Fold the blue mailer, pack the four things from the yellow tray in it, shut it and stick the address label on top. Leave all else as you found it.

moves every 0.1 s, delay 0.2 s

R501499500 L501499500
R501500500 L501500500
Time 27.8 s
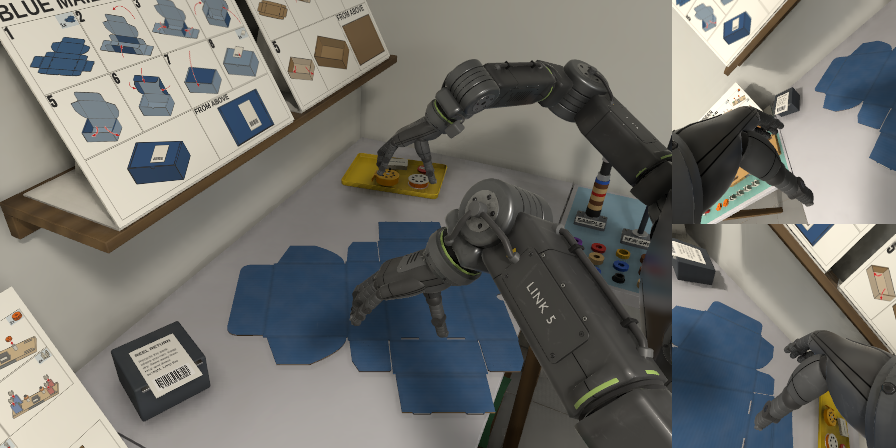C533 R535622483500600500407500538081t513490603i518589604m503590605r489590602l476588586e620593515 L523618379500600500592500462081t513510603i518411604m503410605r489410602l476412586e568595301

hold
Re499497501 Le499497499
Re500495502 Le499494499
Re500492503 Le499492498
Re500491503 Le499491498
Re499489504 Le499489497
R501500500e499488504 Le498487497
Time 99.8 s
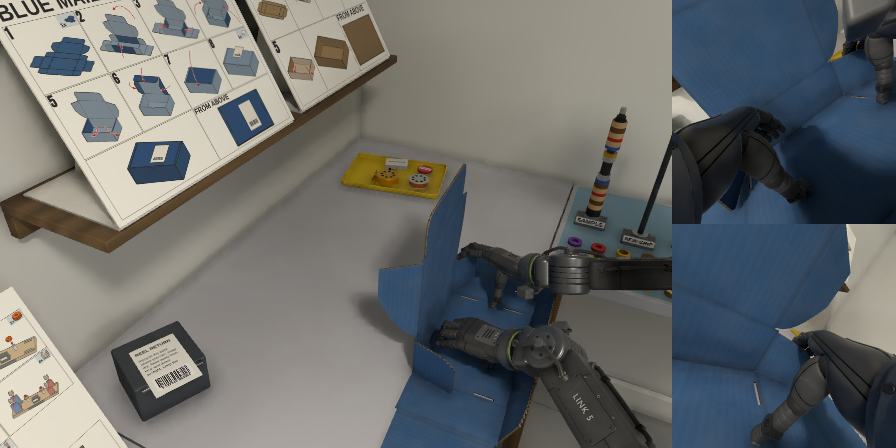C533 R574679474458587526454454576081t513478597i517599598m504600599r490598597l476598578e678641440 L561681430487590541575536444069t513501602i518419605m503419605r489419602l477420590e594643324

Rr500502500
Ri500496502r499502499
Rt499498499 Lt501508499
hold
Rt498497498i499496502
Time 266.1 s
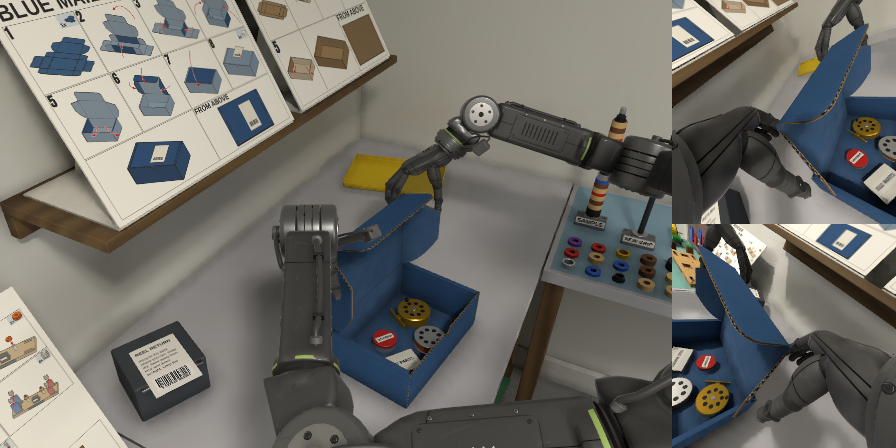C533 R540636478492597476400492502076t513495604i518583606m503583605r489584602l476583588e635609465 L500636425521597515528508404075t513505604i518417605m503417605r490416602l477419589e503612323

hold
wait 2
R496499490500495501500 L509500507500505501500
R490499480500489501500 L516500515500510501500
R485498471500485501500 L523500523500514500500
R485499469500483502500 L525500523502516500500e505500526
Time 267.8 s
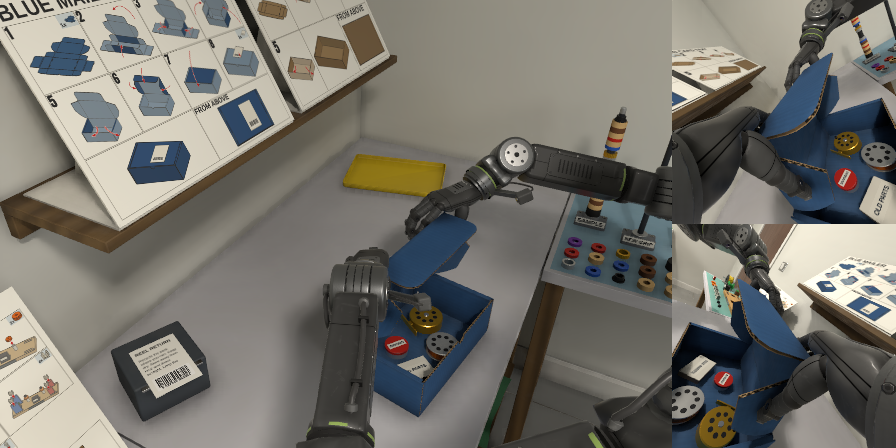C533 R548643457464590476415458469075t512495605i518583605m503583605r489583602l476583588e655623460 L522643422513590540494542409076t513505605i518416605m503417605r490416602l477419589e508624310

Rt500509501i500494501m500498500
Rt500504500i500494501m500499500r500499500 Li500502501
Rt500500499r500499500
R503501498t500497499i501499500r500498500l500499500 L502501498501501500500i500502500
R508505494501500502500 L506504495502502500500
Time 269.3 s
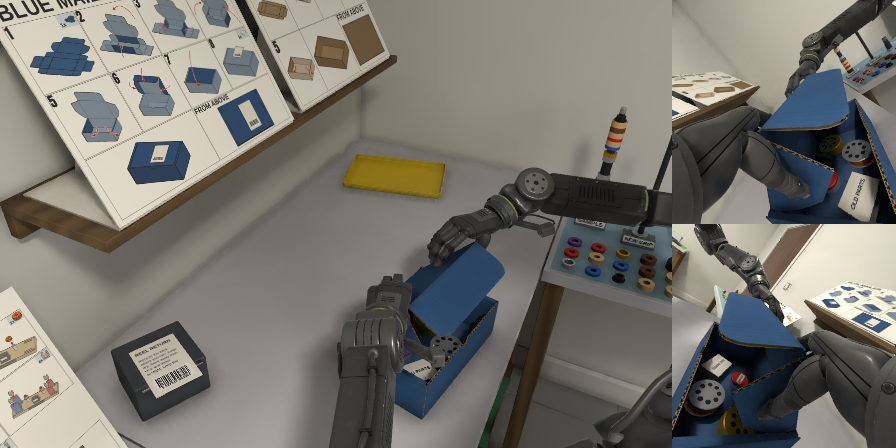C533 R555652451456585472422448464072t511497605i517582605m503581605r489576602l476577591e663628455 L529651417517585549483552416075t512504605i517417605m503417605r490416602l477419589e510626302

hold
Li501501500
L499497497500499500500t502504499i501496500m500496500r500496500l499495498
L495488490501494497500t502511496i501490497m500490498r500490498l499491495
L489481483501488494500t501518492i500484493m500485495r500487495l500488492
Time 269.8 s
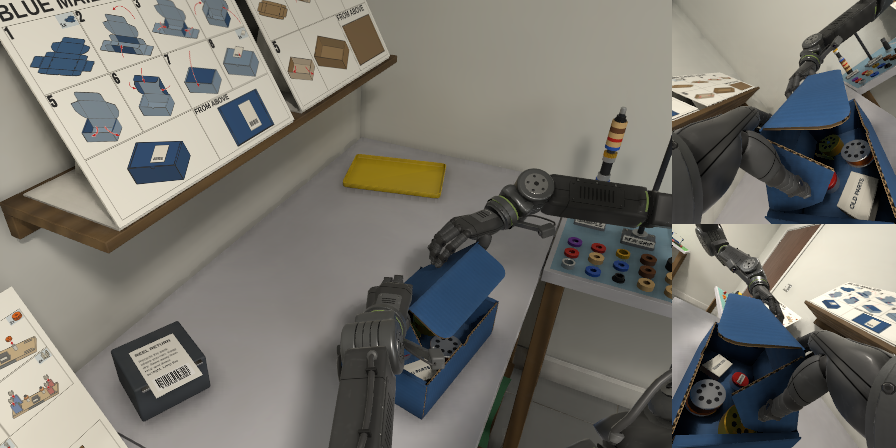C533 R556652451456585472422448464072t511497605i517582605m503581605r489576602l476577591e663628455 L529652417517585549483552416075t512504605i518417605m503417605r490416602l477418589e510626302

L485482481502480491500t501519489i500482489m500483491r500484491l500486489
L482489483503475488500t497516489i500482488m500486491r500486491l499487488
L481496487504470486500t499510492i500487490m500489492
L480501489504468485500i500491492m500492494r500492494
L480503489504466485500t501502497i500494494l499497496
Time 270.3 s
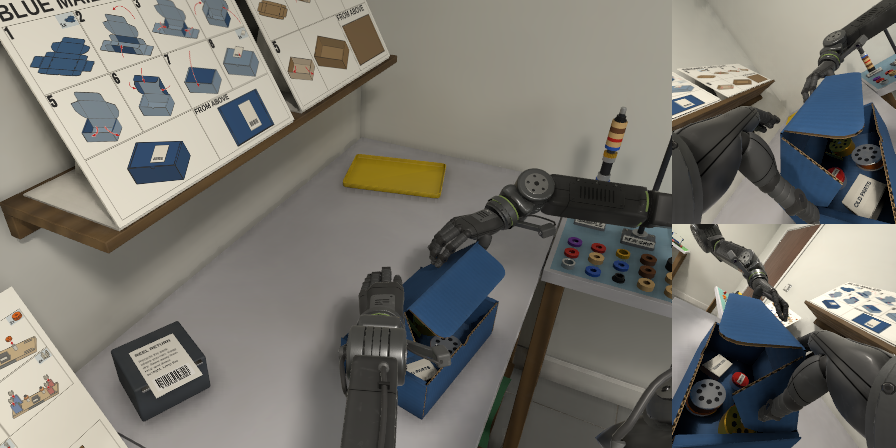C533 R556652451456585472422448464072t512497605i517583605m503581605r489576602l476577591e663628455 L524646412515583554506554416081t513528593i518396596m503396596r490395593l476400576e515630294

L479504489504466485500i500495494l499497496
L479504488504465485500i500496495l499497496
L479505489504465484500i500497495
L479505489503465484500i500497496
L479505489503465484500
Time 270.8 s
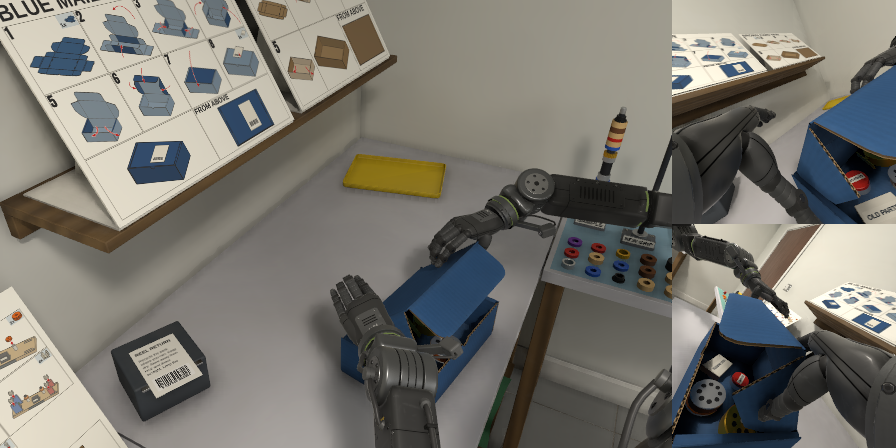C533 R556652451456585472422448464072t512497605i517583605m503581605r489576602l476577591e663628455 L516647408506577563551552432081t513531589i518390592m503389591r490389588l475397572e534648293

L479505489503465485500i500501500
L480505490503465485500
L482506491503466485500e546522540
L485508494503468485500e535515537
L492514501503472488500e524509531
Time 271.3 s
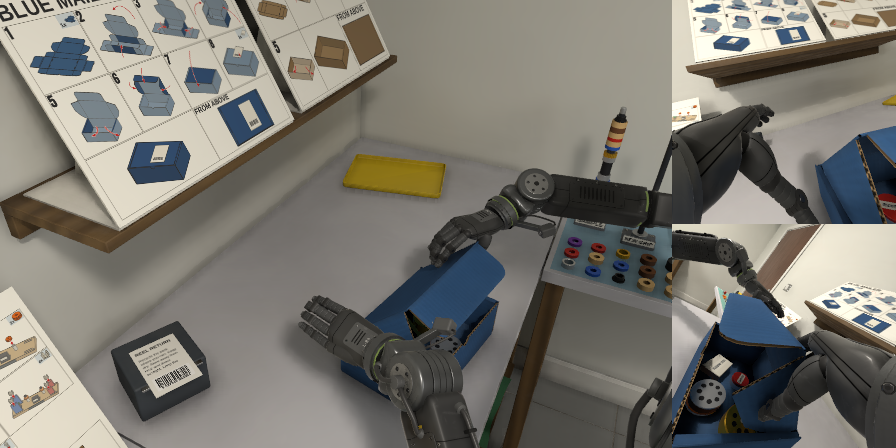C533 R556652451456585472422448464072t512497605i517583605m503581605r489576602l476577591e663628455 L507649405492574567585540466081t513531588i518389590m503389591r490389588l475396571e554660304

L500521509502478491500e514505524
L509528515501486494500e504502513
L513532517e497500505
L512531514e498499500
L508528508500499499500e501500498
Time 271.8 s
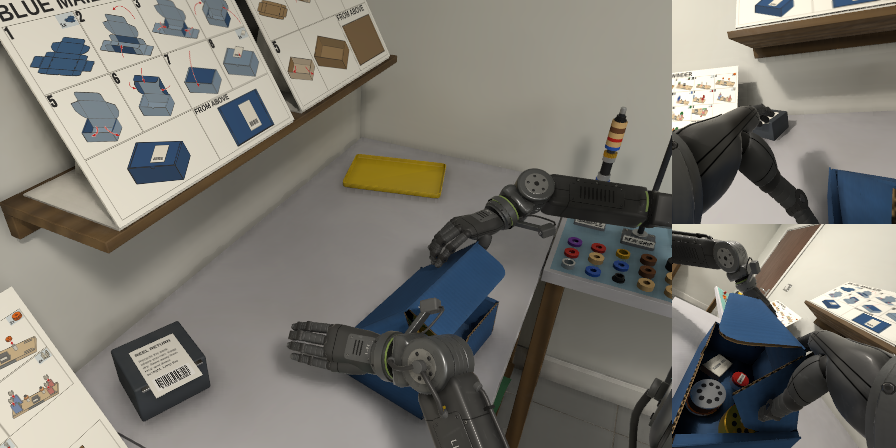C533 R556652451456585472422448464073t512497605i517583605m503581605r489576602l476577591e663628455 L505656407482574565596527496081t513531588i518389590m503389591r490389588l474396571e559662312

L504523503e503500498
L502519501e504501497
L501512500e502500498
Lt497499501
hold
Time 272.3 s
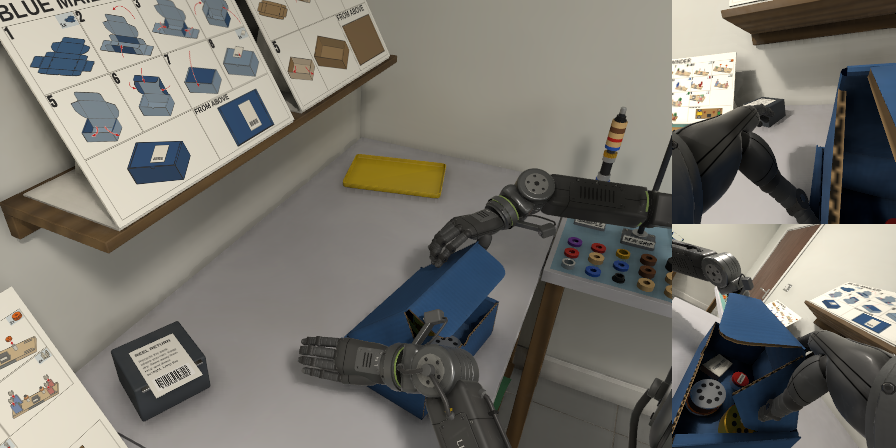C533 R556652451456585472422448464073t512497605i517583605m503581605r489576602l476577591e663628455 L507665410482574565597525498081t517532588i518389590m503389591r490389588l474395571e560662311

Lt493499501
Lt491499502
Lt490499502
R501499498501500498500i501499500 L501504500500499503500t489498502
R503495495505501493500t501500500i500499500 Lt490498501
